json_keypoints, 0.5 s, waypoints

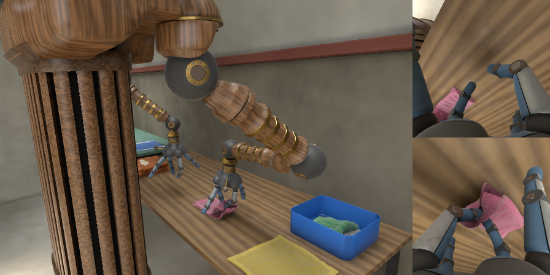R 502 106 59, 1 17 -98, 8 98 17, 2, tips 0 -10 175, 123 0 175, 0 11 176, -116 0 177. L 473 476 123, 0 0 -100, 14 99 0, 44, tips 0 32 179, 146 0 157, 0 -32 179, -144 0 159. Base. Camera -314 -770 649, 62 76 -22, 77 -64 -4
{"right": {"points": [500.4, 85.4, 177.1, 501.1, 95.7, 57.1, 502.7, 116.8, 60.9], "thumb": [0.0, -10.0, 175.0], "index": [122.8, 0.0, 174.9], "middle": [-0.1, 11.1, 175.6], "ring": [-115.6, 0.0, 176.6]}, "left": {"points": [473.3, 475.7, 243.4, 477.3, 507.2, 123.3, 468.4, 444.1, 123.4], "thumb": [0.0, 31.7, 178.7], "index": [145.7, 0.2, 157.2], "middle": [-0.1, -31.6, 178.7], "ring": [-144.2, -0.1, 159.3]}, "base": [0.0, 0.0, 0.000]}

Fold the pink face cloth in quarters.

{"right": {"points": [501.1, 107.4, 199.4, 502.0, 113.3, 79.2, 503.6, 133.1, 81.8], "thumb": [0.0, 2.3, 167.2], "index": [130.6, 0.0, 169.8], "middle": [0.0, -10.7, 160.8], "ring": [-115.1, 0.0, 176.8]}, "left": {"points": [474.5, 476.0, 243.2, 477.0, 507.6, 123.2, 467.6, 444.5, 123.3], "thumb": [0.0, 31.8, 178.7], "index": [145.5, 0.2, 157.5], "middle": [-0.1, -31.7, 178.7], "ring": [-146.5, -0.1, 157.1]}, "base": [0.0, -0.6, 0.000]}
